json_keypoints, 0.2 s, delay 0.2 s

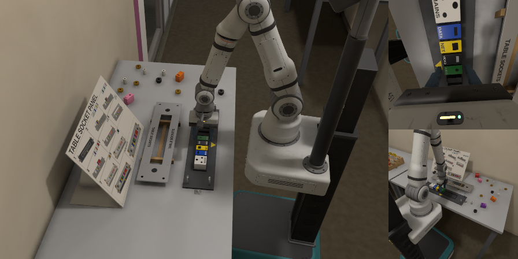R 355 51 49, 0 0 -100, 99 11 0, 57. Base. Camera 179 1176 1145, 14 -72 -68, -98 -20 1
{"arm": {"points": [355.0, 50.5, 168.8, 317.0, 46.6, 48.8, 393.1, 54.8, 48.8]}, "base": [0.0, 0.0, 0.000]}

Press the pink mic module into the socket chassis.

{"arm": {"points": [394.7, 29.0, 208.9, 357.4, 36.9, 88.9, 432.4, 21.5, 89.0]}, "base": [0.2, 0.0, 0.000]}
